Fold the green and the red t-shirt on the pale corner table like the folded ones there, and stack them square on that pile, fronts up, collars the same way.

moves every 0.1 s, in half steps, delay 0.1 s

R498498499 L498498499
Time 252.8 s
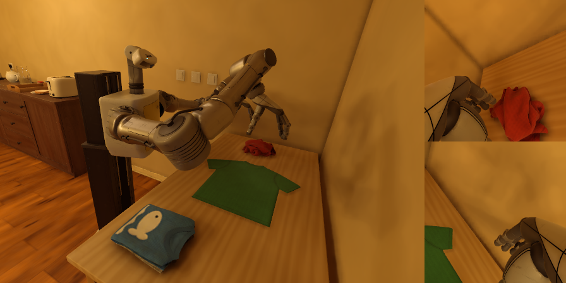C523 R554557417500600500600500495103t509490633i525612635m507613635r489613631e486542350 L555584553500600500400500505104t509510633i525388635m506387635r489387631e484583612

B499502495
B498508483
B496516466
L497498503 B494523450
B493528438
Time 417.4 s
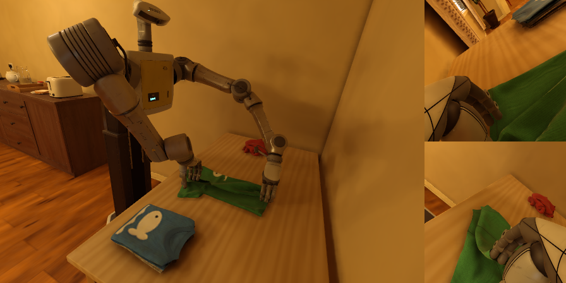C523 R484618421500600500536500593048t513519634i524583635m506583635r489584631e439501356 L567631422499600498528502596037t514476634i525423635m506423635r489422631e540535510

hold
hold
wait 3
L501498504
hold
hold
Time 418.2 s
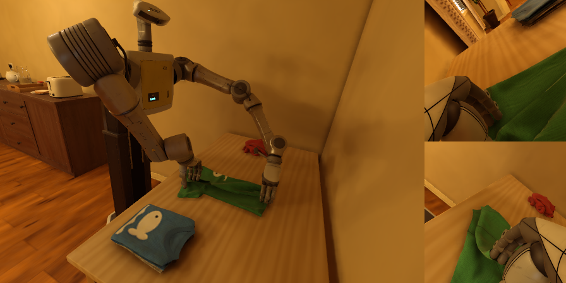C523 R484618421500600500536500593048t513519634i524583635m506583635r489584631e439501356 L567632422499600498528502596036t514476634i525423635m506423635r489422631e540536510

hold
L500498506t500499500r500503500
Lt501489498i500505499m500502499r500506500
L500498508t502479495i499511498m500506499
L498500507t503470490i499517496m500509498
L498498507t502476491i499514496m500509498r500503500
L498498507t500484494i499510497m500507498r500504500
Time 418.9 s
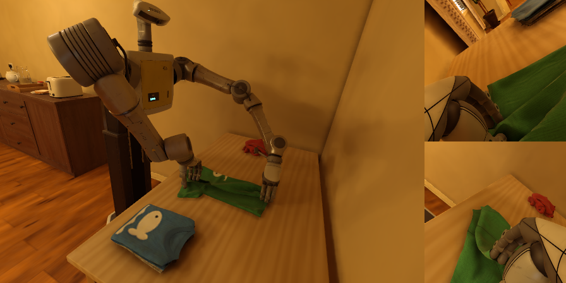C523 R484618421500600500536500593048t513519634i524583635m506583635r489584631e439501356 L568632423500600498528502596003t519452628i524436633m506430634r489428631e540536511

Lt499490497i499509498m500506499r500505500
L498498507t500489496m500505499r500504500
L498498509t500488495i499512496m500505499r500504500
L500498508t500487495i499513496m500506499r500504500
L500498508t500487494r500504500
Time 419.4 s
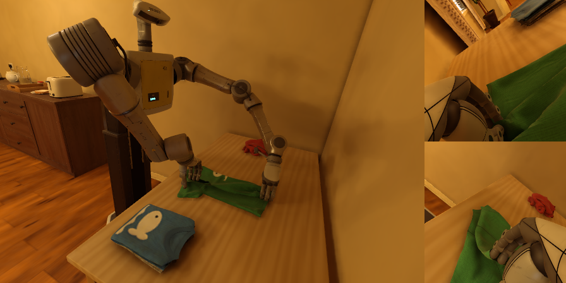C523 R484618421500600500536500593048t513519634i524583635m506583635r489584631e439501356 L568632424500600498528502596000t519450629i524436634m507435633r489434631e540536512

L500498508t500486494i498514495m499507498
L498498509t501485493i498515494m499508497r500503500
L500498508t501485493
L500498508t501484493m500506498
Lt501484493r500501500
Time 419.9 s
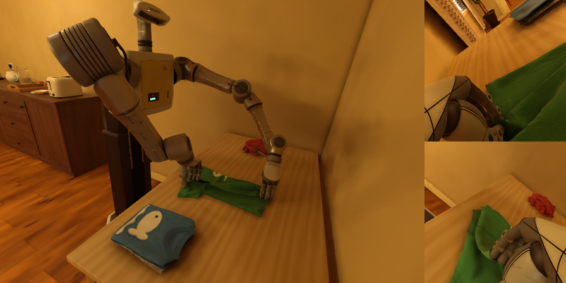C523 R484618421500600500536500593048t513519634i524583635m506583635r489584631e439501356 L568632425500600498528502596000t519450629i525436634m506438633r489439631e541535513

L498498507t501484493i497516495m500506498r500501500
Lt501484492
Lt501484492i497517494r500501500
Lt501482491i497517493m500507497r500502500
Lt501482491
Lt501482491
Lt501482491
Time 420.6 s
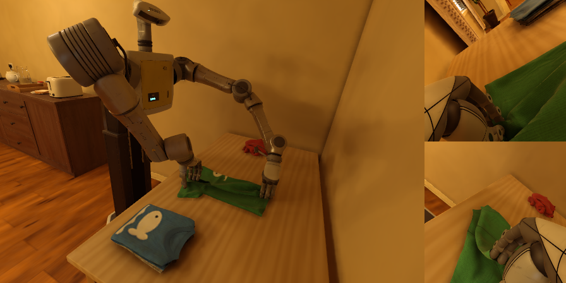C523 R484618421500600500536500593048t513519634i524583635m506583635r489584631e439501356 L568632426500600498528502596000t519450630i525436635m506439634r489442631e541535513

Lt501482491
Lt501482491
Lt501482491
Lt501482491
Lt501482491
R499496504 L498496501t501482491
R503484512500502500500 L493486491t501482491
R508472521 L488476480t501482491
R512464528500504500500 L485470477t501482491i497518493
R512464530 L486470481t501482491
R513466532500504500500 L492468488t501482491
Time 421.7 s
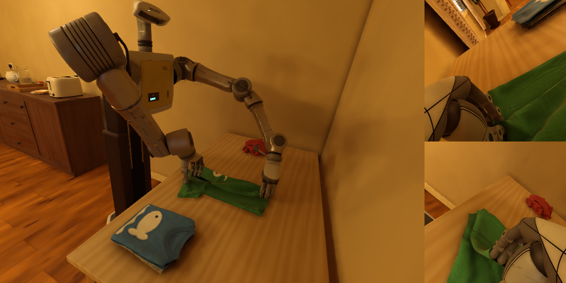C523 R486612424500600500538500593048t513519634i524583635m506583635r489584631e440497358 L566628422500600498528502596000t519450630i524436635m506440634r489442631e541531510

R515468533 L493470491t501482492i498518493
R516468535500504500500 L496470495t501481491
R516468535499504498500 L498470499t501481491r500501500
R516470535499504498500 L499470504t501481491m500507498
R517470539500504500500 L500470508t501481491
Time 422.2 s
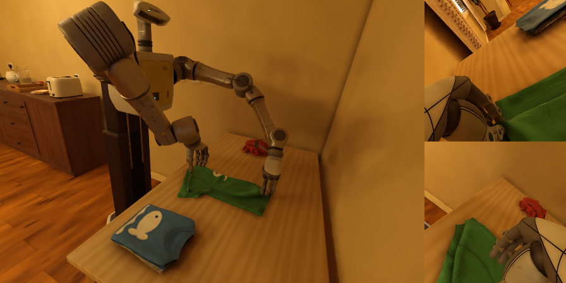C523 R491604432500600500541500591048t513519634i524583635m506583635r489584631e444493360 L565621419500600498528502596000t519450630i525436636m506440634r489442631e542525510

R517472541500504500500 L502470514t501481491i497519493m500507497
R520472542500506500500e530488519 L505470519t501481491r500501500
R520472542500506500500 L511470526t502480490
R521474546500504500500 L513472532t502480490i496519492m500507496
R522474548500504500500 L514472538t502480490r500501500
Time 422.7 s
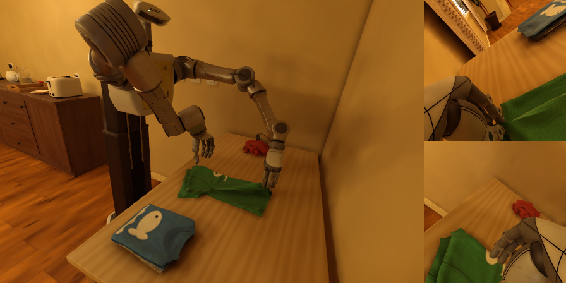C523 R496597442500600500545500589048t513519634i524583635m506583635r489584631e451490364 L567614423500600498528502596000t519450631i526437636m506441634r489444631e544518515

R521476546499504498500 L514472538t502480490
R514484529 L509482525t502480490
Lt502480490
Lt502480490
Lt502480490
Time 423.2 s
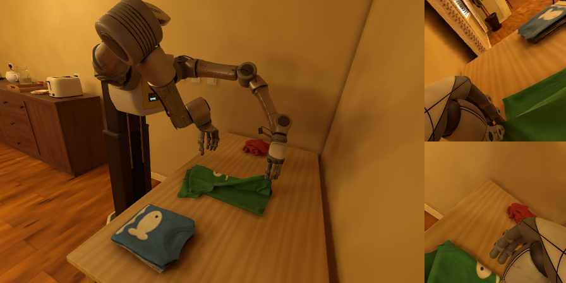C523 R500594449500600499547500588048t513519634i524583635m506583635r489584631e455489367 L570610429500600498528502596000t519450631i525436636m507441634r489444631e546514519

Lt502480490
Lt502480490
Lt502480490
Lt502480490
Lt502480490
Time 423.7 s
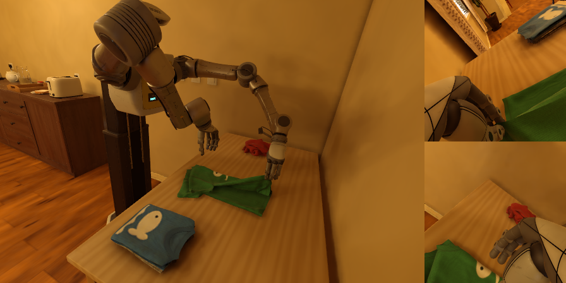C523 R500594449500600500547500588048t513519634i524583635m506583635r489584631e455489367 L570610429500600498528502596000t519450631i525436636m507441634r489444631e546514519

L499498502t502480490
Lt502480490
Lt502480490
Lt502480490
R495502495500502500500 Lt502480490
R486510481500504500500 Lt502480490
R478518465500506500500 Lt502480490
R471524454500508500500 Lt502480490
R467528447500510500500 Lt502480490
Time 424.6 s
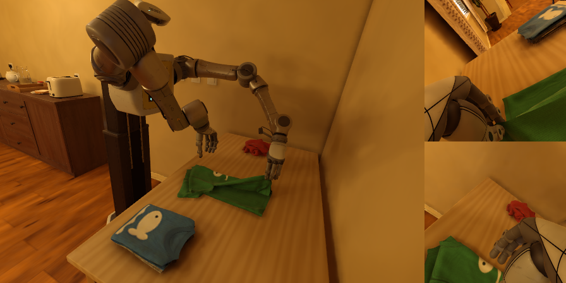C523 R497597444500600500550500587048t513519634i524583635m506583635r489584631e448493362 L570610429499600498528502596000t519450631i525436636m507441634r489444631e546515519

R466532443500510500500 Lt502480490
R464534437500510500500 Lt502480490
R464534435500510500500 Lt502480490
R462534436500510500500 Lt502480490
R462534436500512500500 Lt502480490
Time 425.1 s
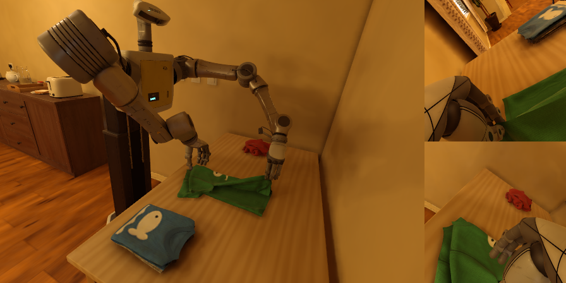C523 R488605428501600500557499582048t513519634i524583635m506583635r489584631e430501353 L570610429500600498528502596000t519450631i525436636m507441634r489444631e546515519

R464534437500512500500 Lt502480490
R468532443498510501500 Lt502480490
R470528450499508502500 Lt502480490
R474522457498506501500 Lt502480490
R481516470500506500500 Lt502480490
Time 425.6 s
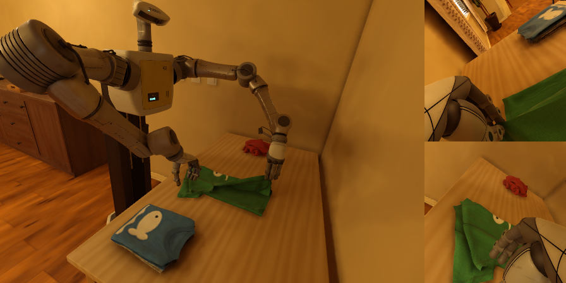C523 R479614413500600500564500577048t513519634i524583635m506583635r489584631e415505350 L570610429500600498528502596000t519450631i525436636m507441634r489444631e546515519

R490506486 Lt502480490
Lt502480490
Lt502480490
Lt502480490
Lt502480490
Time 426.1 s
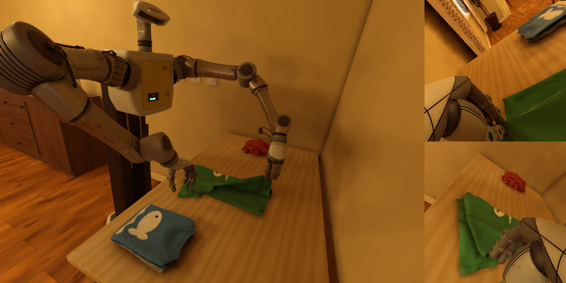C523 R478615410500600500566500575048t513519634i524583635m506583635r489584631e413506349 L570610429500600498528502596000t519450631i525436636m507441634r489444631e546515519

R499500504t500501500i500499500m500499500r500499500 Lt502480490
R505504519500510500500t500503500i500498500 Lt502480490
R511508534500522500500t501510499i500495500m500498500r500497500 Lt502480490
R512512542500530500500t500502500i500498500m500498500r500498500 Lt502480490
R512512542499530498500t500505500i500496500m500498500r500497500 Lt502480490
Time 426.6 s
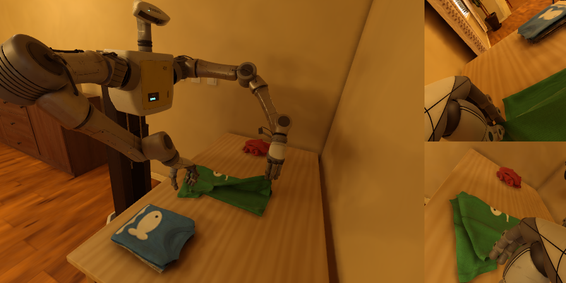C523 R480617415500600500575500566039t514525634i524580635m506582635r489581631e411515349 L570610429500600498528502596000t519450631i525436636m507441634r489444631e546515519

R513512540499530498500t500498500i500499500m500499500r500499500e505568503 Lt502480490
R513514538501530498500i500498500m500497500r500498500e507564504 Lt502480490
R511514534501532498500t500504500i500497500m500498500 Lt502480490
R510514530501532498500t500499500i500499500m500500501 Lt502480490
R508514529499530498500t500501500i500499500m500498500r500498500 Lt502480490
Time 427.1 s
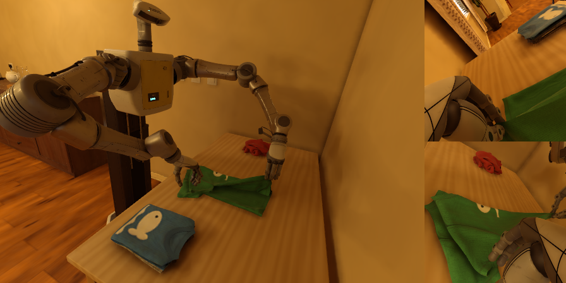C523 R483621423501600501590499543035t515526634i524576635m506579635r489579631e412531350 L570610429500600498528502596000t519450631i525436636m507441634r489444631e546515519

R507516525499528498500t500505499i500496499r500497500 Lt502480490
R506518521499530498500t500499500i500499500m500499500r500499500 Lt502480490
R507518517499528498500t499500500m500499500r500498500 Lt502480490
R504518513499518498500t500509498i500495499m500496499r500499500 Lt502480490
R503520512t500499501i501500500m500499500 Lt502480490
